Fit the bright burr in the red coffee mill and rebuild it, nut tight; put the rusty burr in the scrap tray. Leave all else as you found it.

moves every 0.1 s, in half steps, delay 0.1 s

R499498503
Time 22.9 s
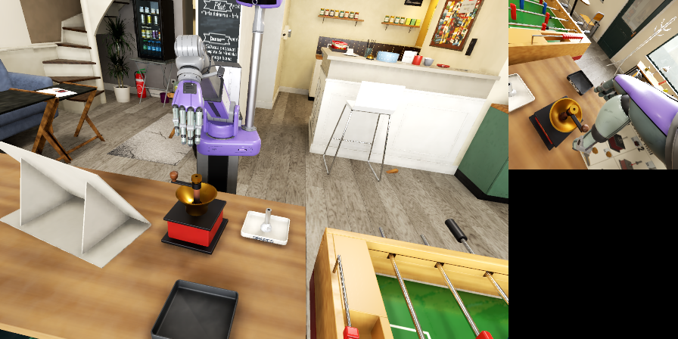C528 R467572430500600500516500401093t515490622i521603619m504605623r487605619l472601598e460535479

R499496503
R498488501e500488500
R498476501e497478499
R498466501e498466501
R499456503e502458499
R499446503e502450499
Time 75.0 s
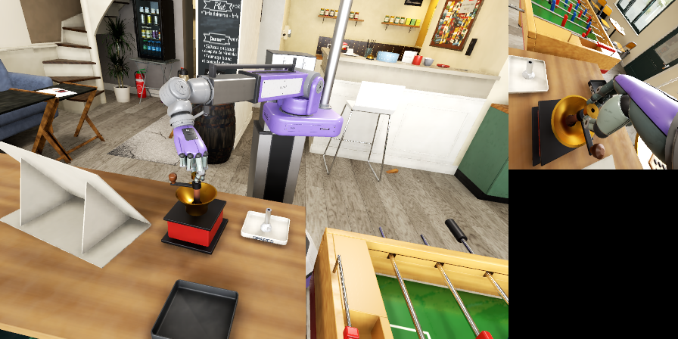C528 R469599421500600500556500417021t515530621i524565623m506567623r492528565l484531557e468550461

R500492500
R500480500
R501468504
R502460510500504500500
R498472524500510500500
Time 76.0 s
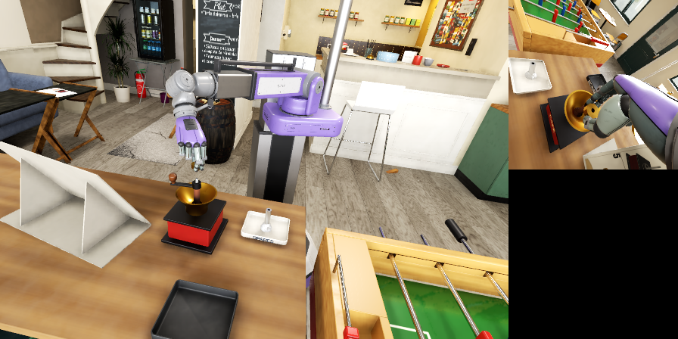C528 R467600436500600500539500408021t515530621i524565623m506567623r492528565l484531557e471553480

R468578582500536500500
R462578576503536501500
R458576566503536501500
R457566552501532502500
R461556540501528502500
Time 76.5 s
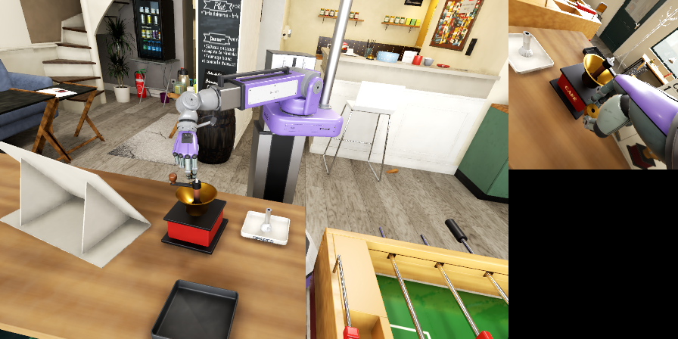C528 R457620455501600500508500400021t515530621i523565623m505567623r492528565l484531557e471569498

R468546529501522502500
R472552523501518502500
R470572524501518502500
R475582520500516500500
R485576512500510500500
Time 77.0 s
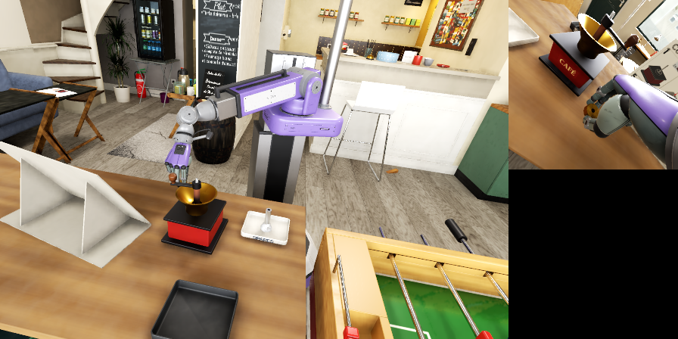C528 R449637462500600500490500401021t515530621i523565623m505567623r492528565l484531556e468583504

R494560507
R499540503
R503522501
R502508499
hold
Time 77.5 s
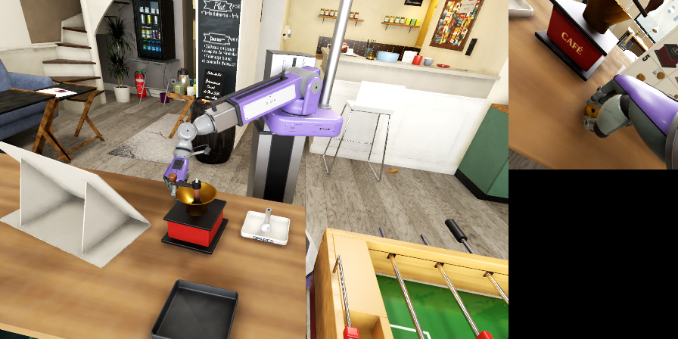C528 R447649463500600500487500401021t515530621i523565623m505566623r492528565l484531556e467591504

hold
Rt501507498i500497499m500495498r500500499
R500498500t500501500i500501500m500501500r500500499l500500499
Rt500499500r499500500l499500500
R500494500m500501500r499500500l500500501
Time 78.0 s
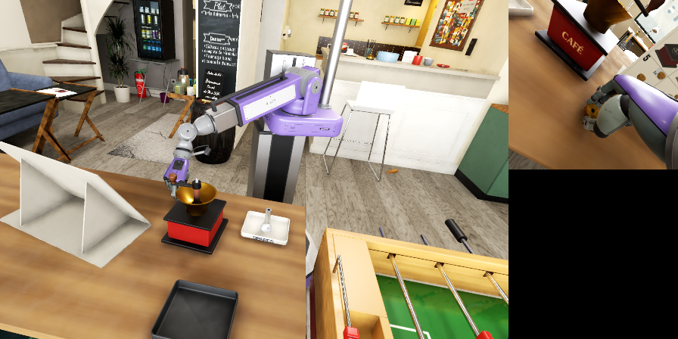C528 R447648463500600500487500401024t515528622i524566623m505568623r492528565l483531556e467591504

R502478499t500499500i500501500m500501500r501500500l500500501
R502456499m500501500r501500500l501500500
R502430499t500495500i500505500m500504500l501500501
R502414499t500492500i500509500m500508500r499500503l500499505
R501400497501496502500t500489500i500511500m500510500r499502506l499500509
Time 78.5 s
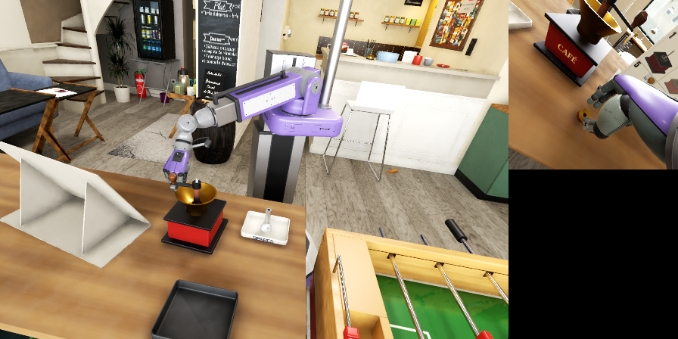C528 R447638463500600500487500401030t515525622i523570623m505571623r493528566l483531557e468584504

R502392495503494503500t500488500i500512500m501511500r499502508l499500506
R503388490503490503500t500488500i500512500m501511500l500502509
R506388487504486505500t501488500i500511500m501511500r500500505
R508388480505480507500t500489500i500511499m500511500r500501503
R511394472506472511500t500489500i500510498m500511500r500501502
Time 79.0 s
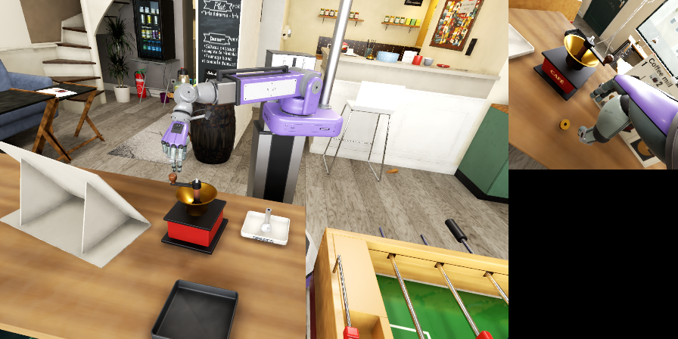C528 R448608460495600503497503400069t515505622i524590623m507590623r492530577l482532569e469557501

R515404460508458516500t500489500i500510498m500511500l500501502
R521418452508448523500t500489500i500510497m500511500
R522448449506444523500t500491500m500508500
R521474452506444521500
R519490453503442520500
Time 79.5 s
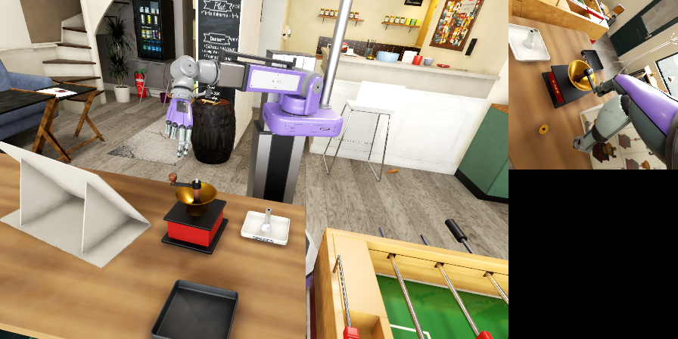C528 R452591449476597503537512408093t515490622i524603619m506604623r492531578l482532570e470541488

R519498448500440517500
R521500446498436511500
R522500443498432507500
R519500442498430505500
R519500442497432503500
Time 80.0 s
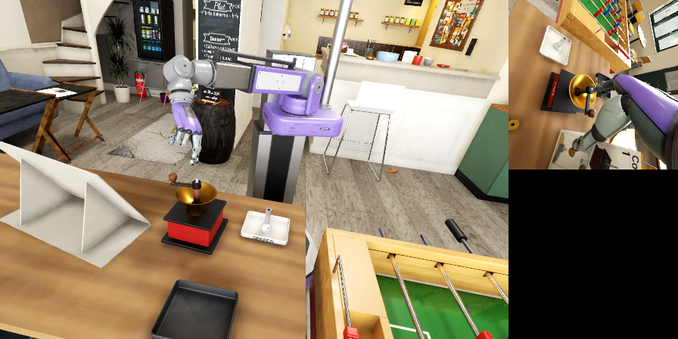C528 R457591435469594485580517443093t515490622i524603619m506605623r492531578l482532570e466540472

R517500447498438501500
R515500454500446500500
R511510466500460500500
R507520478499474498500
R505516490
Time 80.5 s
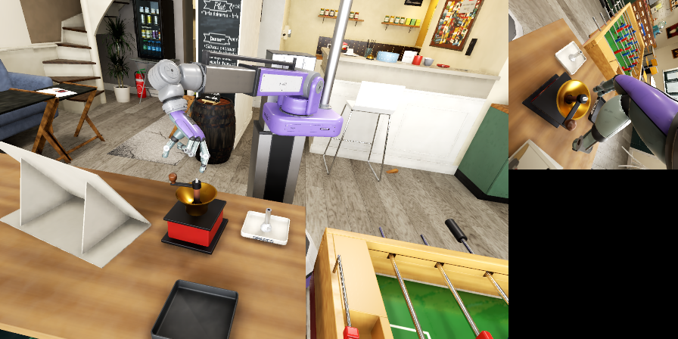C528 R461593424478594473596517480093t515490622i524603619m506605623r492531578l482532570e462542458

R501506497
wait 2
Rt500499500i500502499
Rt500493498i500510495m500506497r499502506l500501502
Rt500483493i499517490m499515491r497521527l497508516
Rt500478487i498521485m498521485r493559536l491537532
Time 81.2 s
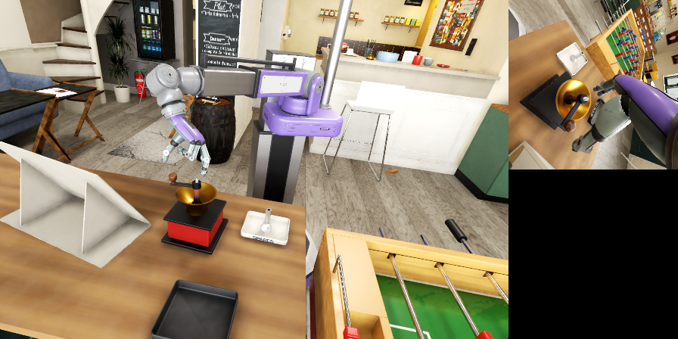C528 R461594423478594473597517481093t515488622i524606618m506606623r491532579l482532570e461543457

Rt498481486i498517485m498519484r496584520l486572520
Rt499489489i499510489r500574498l488580491
Rt501495494i499505494m499507494l493551480
Rt502498497r502516491l500523480
Rr500509493l501508490
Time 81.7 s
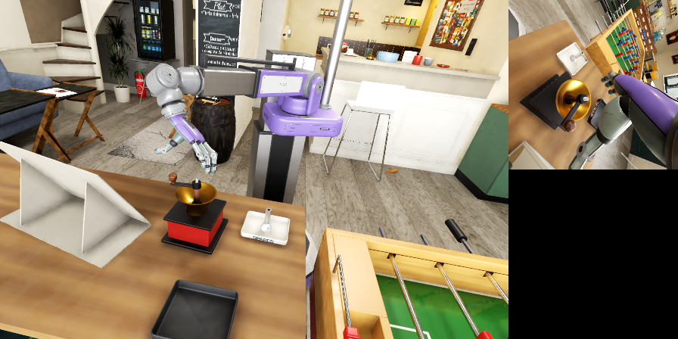C528 R461594423478594473597517481093t514463606i521630600m504630604r488623606l467616586e461543457

R500506500499496498500t500503502i500496504m500496504r499498503l504497503
R499520498499490496500t500507504i500493507m500492507r499492507l503492510
R499534498500488494500t500509508i500490509m500489509r500489510
R501542497500490494500t500510509i500489509m500489509r500489508l501493507
R501542497t500512508i500489508m500489508r500490507l501492507
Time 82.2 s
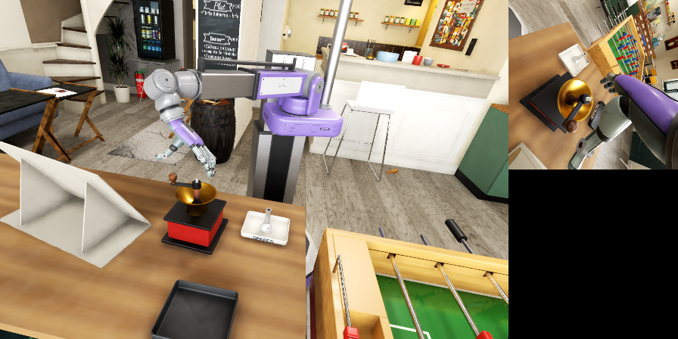C528 R461599423483594471598514487093t515470611i521622607m504623611r487620610l471615588e459549455

R500534500499498498500t500511505i500489507m500489507r500489507l501491507
R501522502t500509504i500489507m500489507r500489506l501490507
Ri500489506m500489505r500489504l500491506
Rt500503501i500490505m500489503r500489501l500492505
R503498501t500503501i500490504m500489501r500494500l500493504
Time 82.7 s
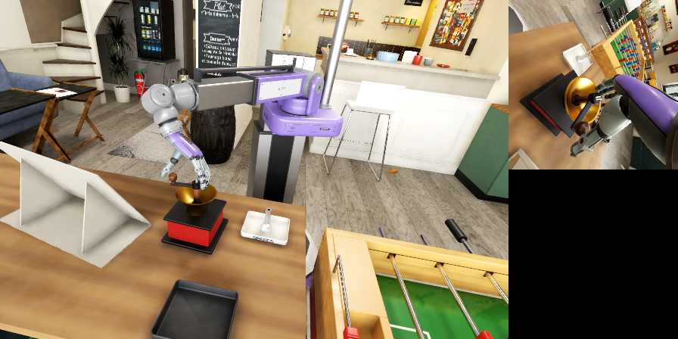C528 R461605422485594471599512489093t515485620i521604618m504605622r487603620l472601599e458554455

Rt500506502i500492502m500494500r500496500
Rt500509502i500501500m500495500r500497500
Rt500510501
Rt500502500i500505498m500499500
Rt500503501i500501500m500497500
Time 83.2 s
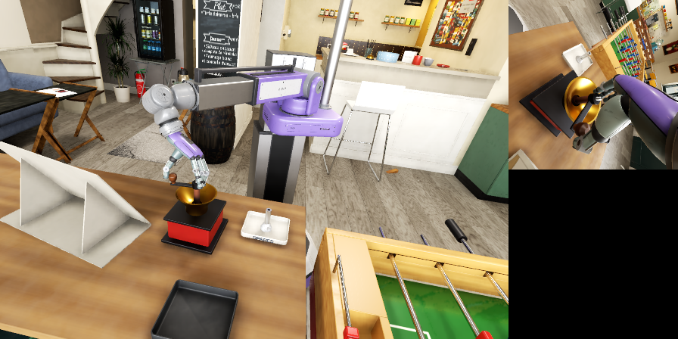C528 R461605422485594471599512489091t515493622i521600620m504597623r488596619l472595602e458554455

Rt499509502i500496501m500494501
Rt500514503i500493502m500493501
Rt500514502
Rt500516502i500494502m500491500r500498500l500498501
hold
Rr500498500
hold
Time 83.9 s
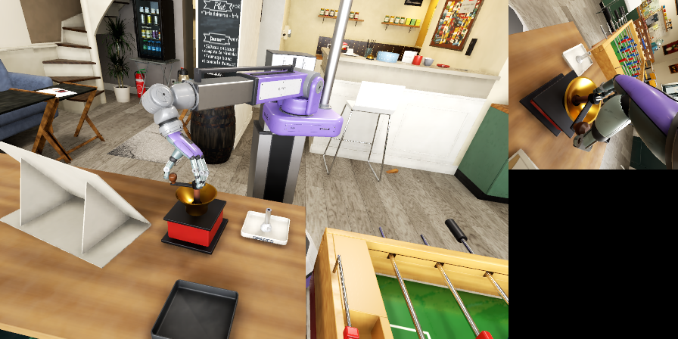C528 R461605423485594471599512489088t515494623i521599621m504596623r488593619l472593603e458554455

hold
R500488500
R500472500
R500454500
R501444502
R498444505500502500500
R491454512500506500500
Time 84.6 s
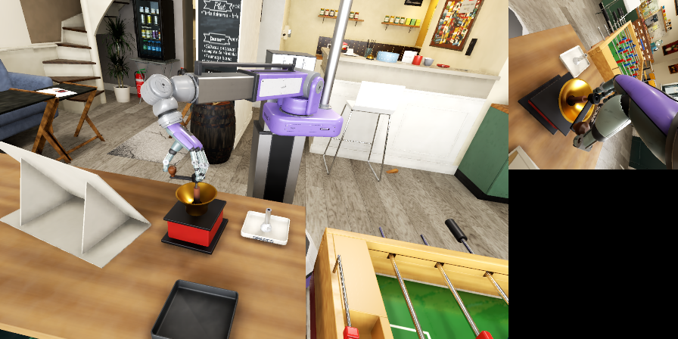C528 R461598422485594471599512489088t515494623i522599621m503596623r488593619l472593603e458547455

R475482524498516501500
R459512539499526503500
R444542550501534502500
R436556558501538502500
R431564562501540504500
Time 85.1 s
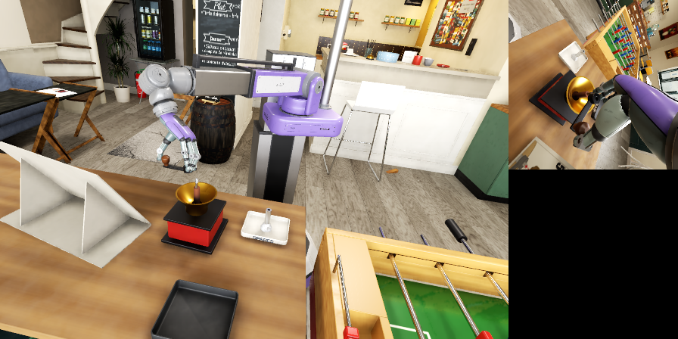C528 R451598431479594474594513470088t515494623i521599621m503596623r488593619l472593603e452549467

R428568565501542504500
R431570562501540504500
R434572558501540504500
R442580551503536503500i498494502m502491500
R449590546503532503500
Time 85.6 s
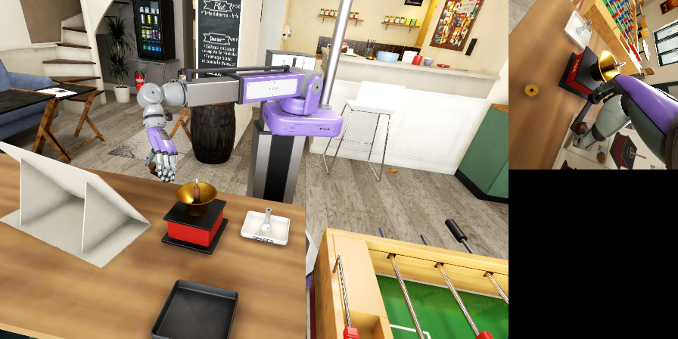C528 R433616446469594485578515439088t515494623i521599621m503596623r488593619l472593603e444564483

R460600536501524504500
R473604525501516502500
R485596516501510502500
R493578509
R499552503
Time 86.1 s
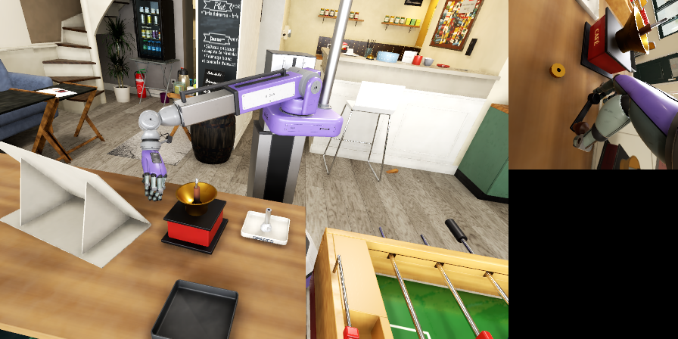C528 R424641453466594491566517427088t515494623i521599621m504596623r488593619l472593603e441585489

R502532499
hold
R503504501
hold
hold
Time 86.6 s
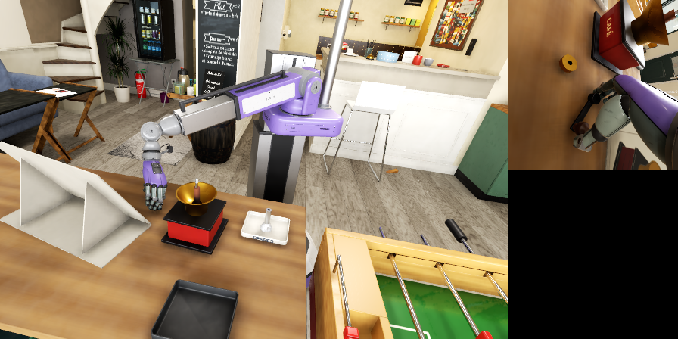C528 R424647454466594491566517427088t515494623i521599621m504596623r488593619l472593603e441589489

Rt499512501i500496501m501494500
R502498499t500504500i500499500m500498500
Rt500499500i500501500m500501500
Rr500501500l500501500
Ri500501500m500501500r500502500
R500496500t500500501i500501500m500501500l500502499
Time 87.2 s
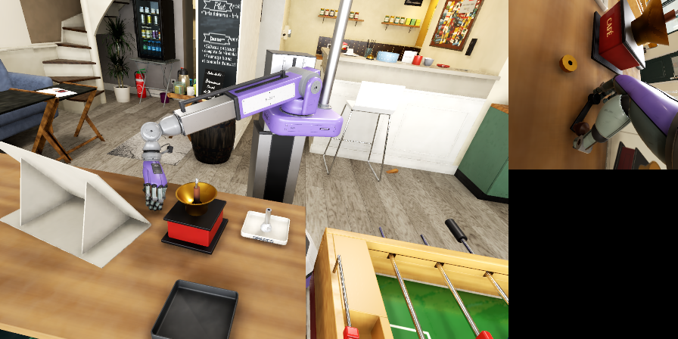C528 R424647454466594491566517427092t515491622i521600620m504597623r488594619l472593603e441589489

R500484500t500498499i500503499m500503500r500504500l500503499
R502470499t500493496i500507497m500509500r500509500l500506497
R503452501t499490495i500511495m500514496r500515497l500508495
R503440501t503487495i500514493m500515494r500516494l500512492
R500452500t499488496i500511493m500512493l500514490
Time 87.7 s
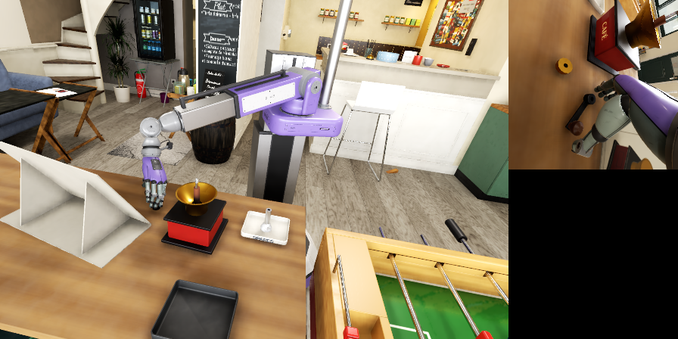C528 R424640454466594491566517427093t515483619i521609617m504609621r488607618l472601599e441581489

R500474500t499488492i500509492m501511492r500509494l499514488
R500490500t498490492i500510491m501510492r500509493
Rt500490491i500510490m500510491r500511492l498508492
Ri500508493m500509493r500512490
Rt501496496m500506495l498504494
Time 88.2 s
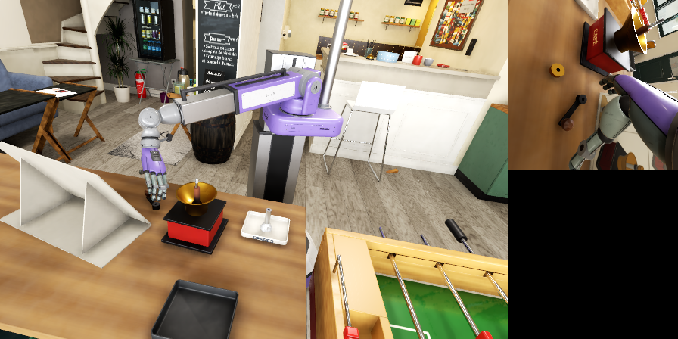C528 R424635454466594491566517427093t514467609i521625605m504625610r487622608l470618585e441578489

Rt500499499l499503495
Rt500501500i500499501m500500499
Rt500505506i501494506m500496503r500493505l499500500
Rt501513512i502485513m501489510r499461515l500486514
Rt501520514i502481515m502481515r501422502l505447524
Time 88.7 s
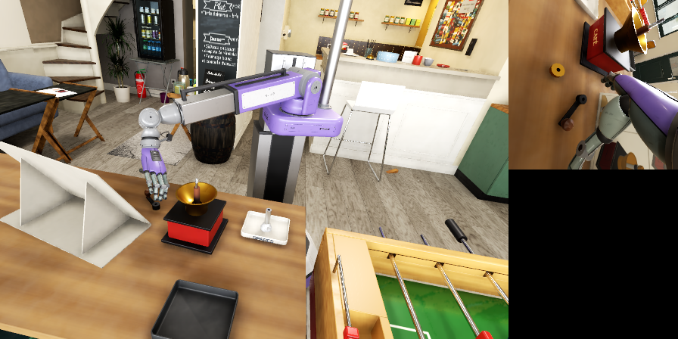C528 R424635454466594491566517427093t515467609i522625605m504628607r487626605l468622580e441579489

Rt501519510i502485510m502480514r503417478l511421504
Rt502513505i501488506m501485508r505443464l512430480
Rt501506502l509461470
Rt500502500l504489484
Rt498502499r500498496
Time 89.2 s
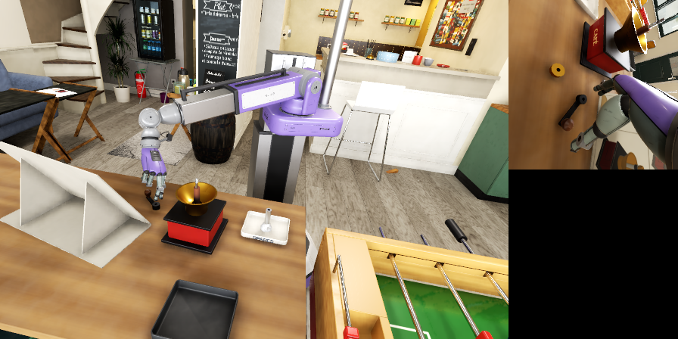C528 R424636454466594491566517427093t517489622i524604619m506605622r491533581l480534577e441579489

R502484499t498505500i500497501m500495501r500499497l501499495
R504458499500502500500t499508500i500494502m500492501
R507428495503502501500t500510500i500491502m500489500
R512406487505504502500t500511500i500490503m500489500
R521398475509508501500t500511500i500491502m500489500
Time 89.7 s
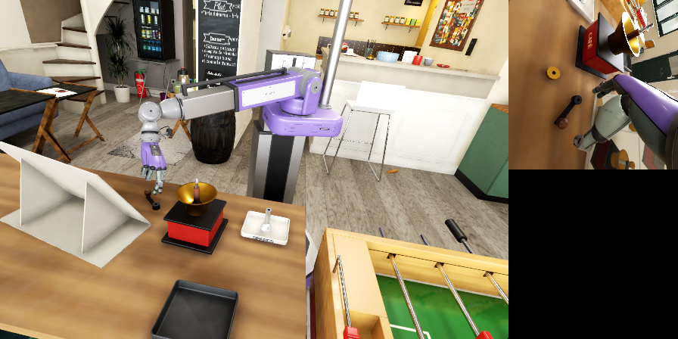C528 R424628453466594492566518427086t515497622i524598621m506597623r492532578l481533571e442572488

R532400465511512502500t500511500i500493501m500489500
R544410452516516503500t500510500i500492501m500489500
R555424440521522505500t500507500i500491500m500489500
R561442429525526504500t500506500i500489500m500489500
R569456420527528503500t500505500i500490500m500495500
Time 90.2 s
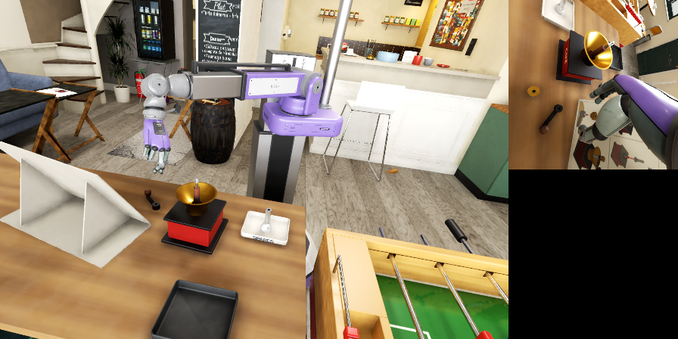C528 R433605444463593508556528422054t515512622i524584623m506580623r492532578l481533571e453550475

R573472414529530502500t500506500i500490500m500495500
R573484414530530502500t499507500i500495500m500496500
R573494414530532502500t499507500i500496500
R575498413530534500500t500499499i500496499m500497499
R575502413529534498500t501506498i500494499m500495498r500499497l501499498
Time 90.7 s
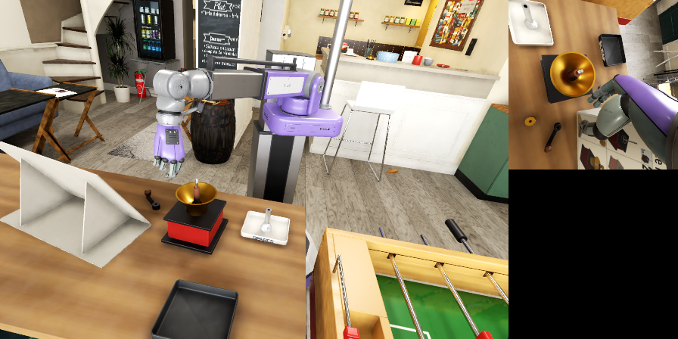C528 R453598422469584544531553421033t515522622i524571623m506570623r492532578l481533571e473543437

R572502416528534496500t500502500i500501500m501500500r500499500l501500500
R567508420526532497500t500505499i500501500m500499500l501500500
R559522429524528495500t500509498i499497499m500497499r500499498l501500498
R545536447518522496500t500500501i500501500m500502500r500501500l500500501
R526544471510512498500m500503501
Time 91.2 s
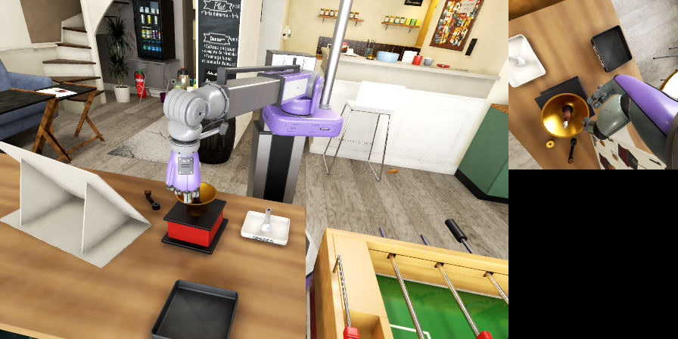C528 R471601402487571569512570430022t515529620i523567622m506566622r492531577l482532569e482548408

R512534491504506499500
R503518501t500498500
hold
Rl501500500
hold
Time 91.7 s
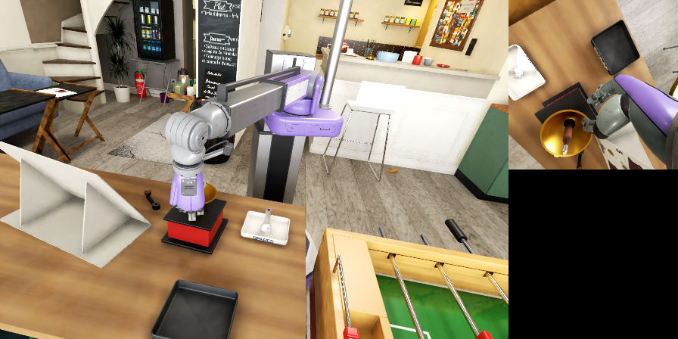C528 R473607400490569572510572432030t515525622i524570623m506570623r492532578l481532571e483553405

hold
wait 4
R498512513t500503500i500499500m500496500
R496526525t500505500i500497500m500495500
R495538532m500495500
R495540534t500504500i500497500m500495500
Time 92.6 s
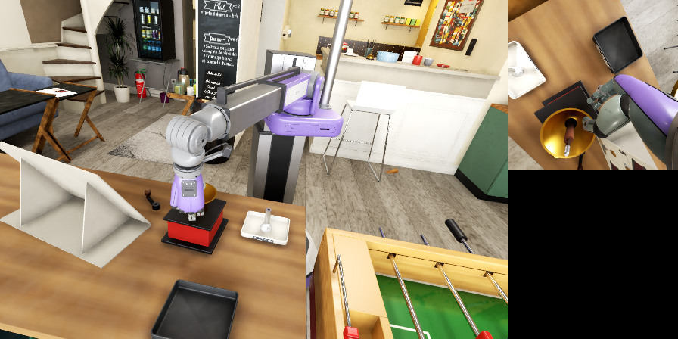C528 R472612404490569571510572431023t515529622i524568623m506565623r492532578l482532570e482557409

R496538531t500504500i500497500m500495500
R498530524t500504500i500497500m500495500
R499518515t500504500i500497500m500495500
Rt500504500i500497500m500495500
Rt500504500i500497500m500495500
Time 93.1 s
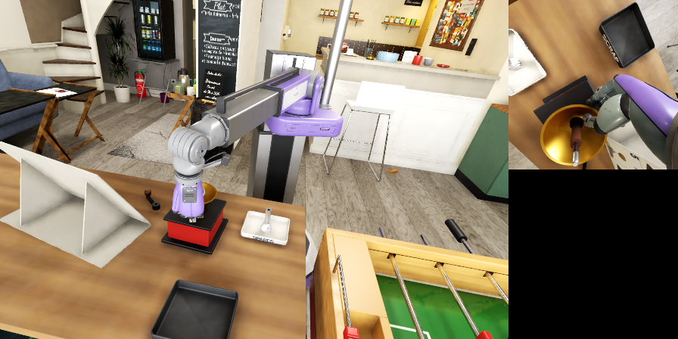C528 R472619409490569571510572431011t515535622i524563623m506558623r492532578l482532570e482563414

Rt500504500i500497500m500495500
Rt500504500i500497499m500495500
Rt500504500i500496499m500499499
Rt500499500i500498500m500500499
Ri500501500
Ri500501500
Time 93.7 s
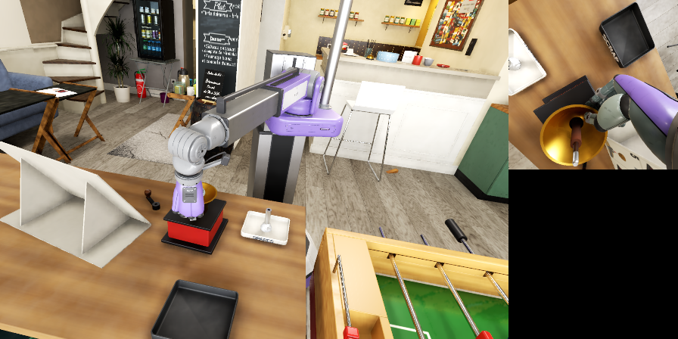C528 R472618409490569571510572431004t515538622i524558622m506555623r492532578l482532570e482562414

Ri500498500
hold
Ri500500501
Ri500499500
Ri500495499
hold
Ri500496499
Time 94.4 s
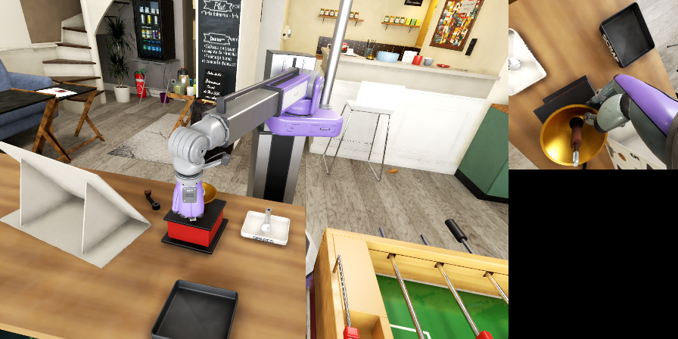C528 R472619409490569571510572431004t515537622i524555621m506555623r492532578l482532570e482563414

Rt502516493i498495498m499492496r500499498l501500499
Rt504530484i497488495m499484491r500499496l501499496
Rt505535479i496485493m498481489l502499496
Ri496484493r500499496l502499496
Rt506535478i495483492m500481489r500499496l502500496
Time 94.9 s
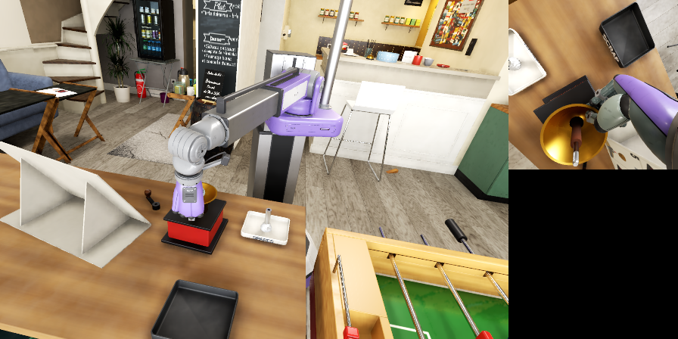C528 R472619409490569571510572431000t515541621i524552620m504553622r492531575l482531567e482563414

R501490502t506536477m498480488r500499496l501499496
R501476502t506536476i495483491r500499496l501499496
R501456502i496482491r500499496l501499496
R501438502t506537475i496481491r500499496
R502420499r500499496
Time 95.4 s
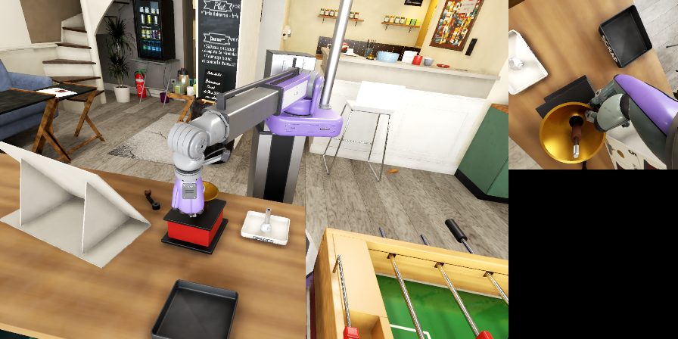C528 R471613409490570571510572431000t516541621i523552620m506552622r492529569l484530560e482556414

R502412499r500499496l500501499
R501408502
R501406502
R503418501500502500500t505537475m498482489r499500497l500501499
R506436498502506499500
